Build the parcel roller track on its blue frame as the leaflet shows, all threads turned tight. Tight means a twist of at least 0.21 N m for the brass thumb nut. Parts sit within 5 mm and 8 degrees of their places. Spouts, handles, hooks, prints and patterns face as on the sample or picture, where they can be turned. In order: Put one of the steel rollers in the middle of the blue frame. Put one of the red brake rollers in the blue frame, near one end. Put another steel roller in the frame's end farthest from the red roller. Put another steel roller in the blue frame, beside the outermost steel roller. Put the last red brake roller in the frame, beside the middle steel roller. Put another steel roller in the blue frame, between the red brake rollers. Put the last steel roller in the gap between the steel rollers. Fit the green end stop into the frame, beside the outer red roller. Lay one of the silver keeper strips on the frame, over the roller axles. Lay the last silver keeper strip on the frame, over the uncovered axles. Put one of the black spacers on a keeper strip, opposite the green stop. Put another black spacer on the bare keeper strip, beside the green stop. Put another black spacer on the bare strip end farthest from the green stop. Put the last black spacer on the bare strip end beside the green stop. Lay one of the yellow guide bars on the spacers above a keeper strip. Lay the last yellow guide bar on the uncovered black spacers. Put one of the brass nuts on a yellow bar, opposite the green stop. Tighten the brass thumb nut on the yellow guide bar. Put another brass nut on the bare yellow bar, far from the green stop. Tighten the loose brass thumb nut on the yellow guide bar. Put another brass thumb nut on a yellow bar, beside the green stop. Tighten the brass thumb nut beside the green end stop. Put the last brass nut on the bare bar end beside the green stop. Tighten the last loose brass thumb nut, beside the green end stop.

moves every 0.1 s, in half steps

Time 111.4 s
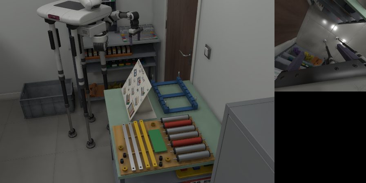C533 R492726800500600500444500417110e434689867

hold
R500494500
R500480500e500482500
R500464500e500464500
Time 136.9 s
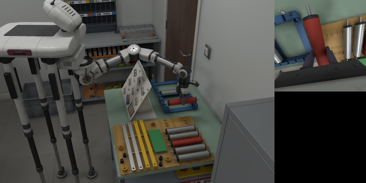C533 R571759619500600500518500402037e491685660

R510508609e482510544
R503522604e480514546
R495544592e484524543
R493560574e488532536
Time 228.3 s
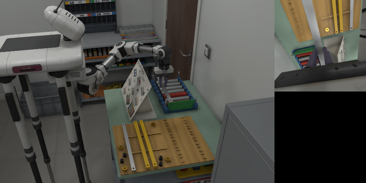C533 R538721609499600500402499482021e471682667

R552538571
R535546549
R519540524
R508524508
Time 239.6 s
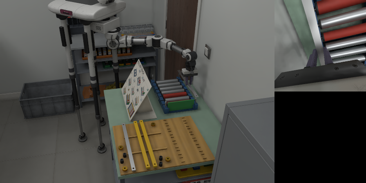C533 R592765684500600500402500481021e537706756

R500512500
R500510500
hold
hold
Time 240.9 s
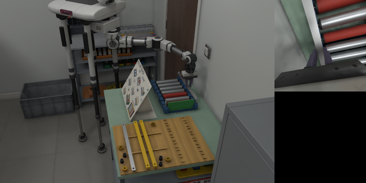C533 R592770684500600500402500482021e537708756

R501500499
R504500502
R501500504
R498500504
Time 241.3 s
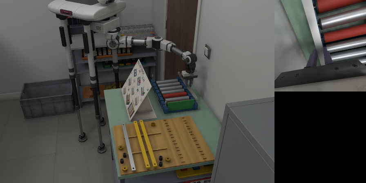C533 R592770684500600500402500481021e537708756

R496502501
R494502497
R497502497
R500504497
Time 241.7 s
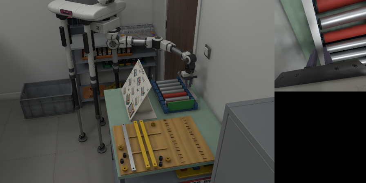C533 R592770684500600500402500481021e537709757

R501506499
R501506501
hold
R500500500
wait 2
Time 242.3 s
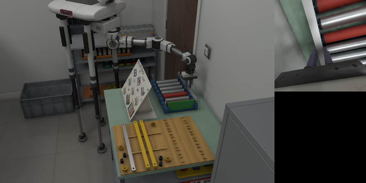C533 R592771684500600500402500482021e537709756

R500508500
R500518500e499500501
R500530500
R501532501
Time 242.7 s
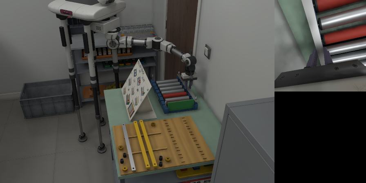C533 R592775684500600500402500482021e537710756

R500528500
R500518500
hold
hold
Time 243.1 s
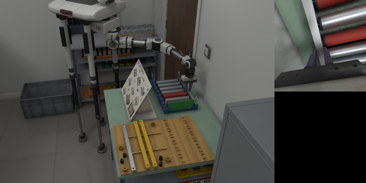C533 R592779684500600500402500482021e537713756

hold
R500500500500498500510
R500500500500498500506
R500500500500500500500
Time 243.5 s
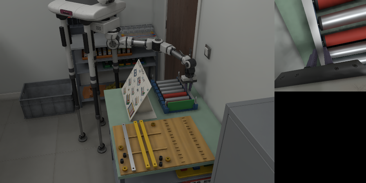C533 R592779684500600500402500481021e537713756

hold
hold
hold
hold
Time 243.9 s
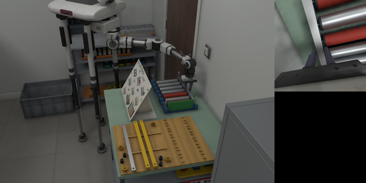C533 R592779684500600500402500481027e537713756

hold
R500488500
R500472500
R500442500
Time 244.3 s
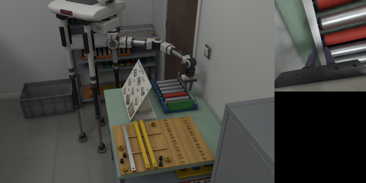C533 R592777684500600500402500481027e537711756

R501418501
R501400501e499444501
R500396500
R500394500
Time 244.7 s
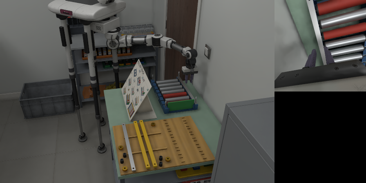C533 R592758684500600500402500481027e537701756

R500396500
R500398500
R500402500e488448484
R500424500
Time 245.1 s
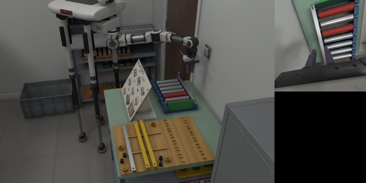C533 R592736684500600500402500481027e536692754

R500450500
R499478499
hold
hold
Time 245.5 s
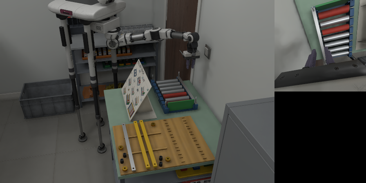C533 R592730684500600500402500481027e535688752

hold
B499498500
B496494501
R500500500 B493488503
B489481504
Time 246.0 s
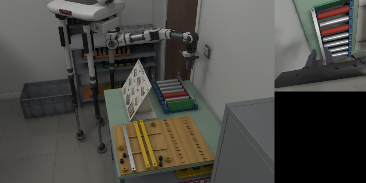C533 R591730684500600500402500481027e532688751

B485475505
B481470506
B479466508
B477462509
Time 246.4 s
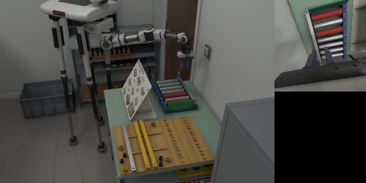C533 R580730681500600500402500479027e521688748

B475459509
B474457509
B474456509
B474456510
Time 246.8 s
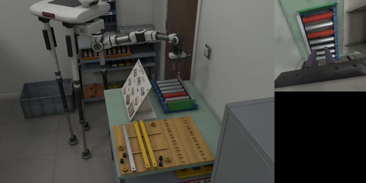C533 R566730678500600500403500477027e503688742

B475458509
B476461509
B478464508
B480468507
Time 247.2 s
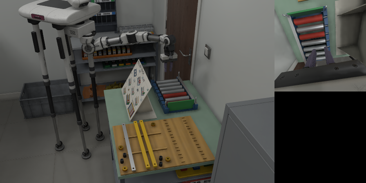C533 R549730673500600500404500474027e487688737

B484473506
B487478505
B491484503
B494491502
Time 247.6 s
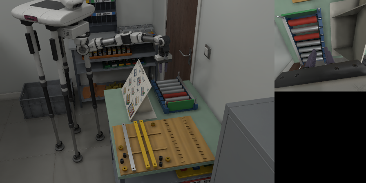C533 R541730671500600500404500472027e478688734

B499496500
B503495499
B508489497
B513481495
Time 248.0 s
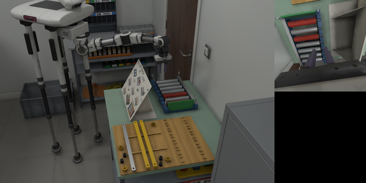C533 R541730668500600500404500473027e477688731

B518474493
B522468491
B524463490
B526460489
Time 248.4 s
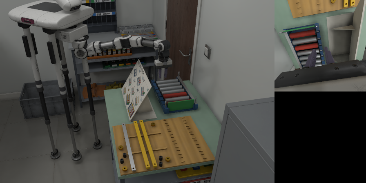C533 R539730648500600500403500475027e478688712

B528458489
B529457488
B529458488
B527460489
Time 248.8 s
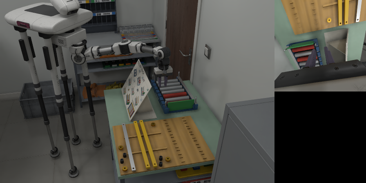C533 R537730623500600500402500478027e477688686

B525463490
B522467491
B518473492
B514479494
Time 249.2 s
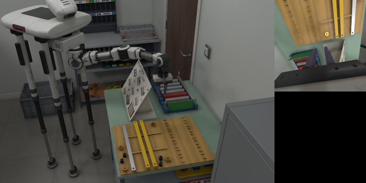C533 R534730597500600501402500481027e476688666

B510486496
B505493498
hold
hold
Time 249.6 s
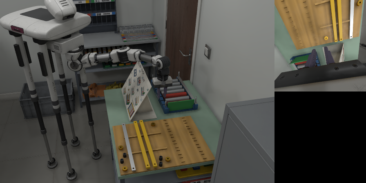C533 R533730591500600501402500482027e476688660

hold
hold
hold
hold
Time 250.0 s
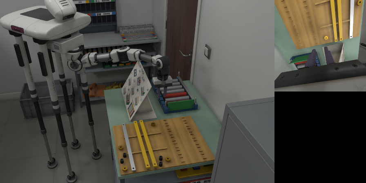C533 R533730592500600500402500482027e476688660

hold
R488500487500500500503
R472502471
R450502451
R432504435
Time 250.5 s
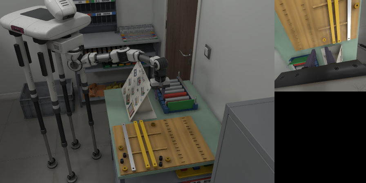C533 R528730587500600500402500481030e476689659

R421508423e493498473
R420514422e492498466
R421518423e492506460
R422526425e492512457
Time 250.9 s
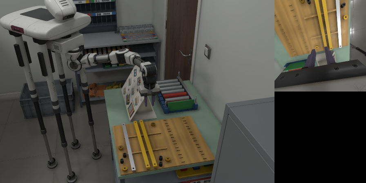C533 R511733571500600501402500482030e474689652

R425534425e490514455
R427542426e488518453
R429554432e490526452
R435564438e490532457
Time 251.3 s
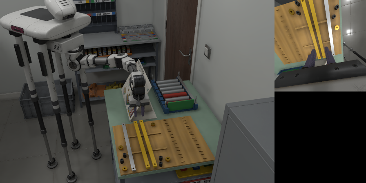C533 R496741556500600500402500482030e472693643

R442574445e489536460
R450584451e489540463
R458594460e491546470
R468600467e491550473
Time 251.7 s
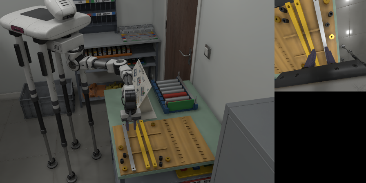C533 R486756546500600501402500482030e470701635

R479604478e493554481
R486600486e493550484
R490580493
R494554494
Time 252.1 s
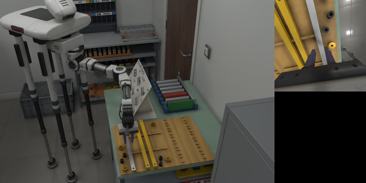C533 R481778542500600501402500482030e468711632

R499526499
R500510500
hold
hold
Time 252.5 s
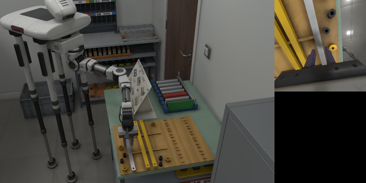C533 R481782542500600500402500482030e468713631

R500512500
R500524500
R500530500
R500526500
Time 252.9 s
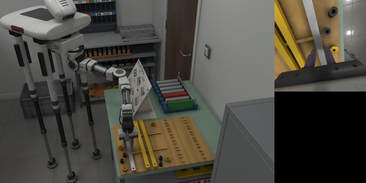C533 R481786542500600500402500482030e468716631

R499516501
hold
hold
R500500500501502499483
hold
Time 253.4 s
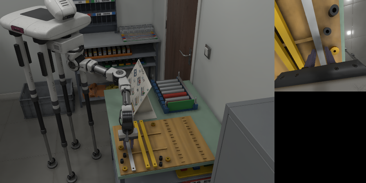C533 R481788542500600500402500482030e467717631

R501500499500500500500
hold
hold
hold
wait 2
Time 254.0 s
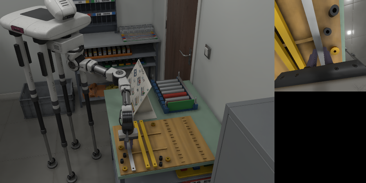C533 R481788542500600501402500482021e467717631

R500486500
R500466503e506480506
R501434504e507460507
R503410509e510448510
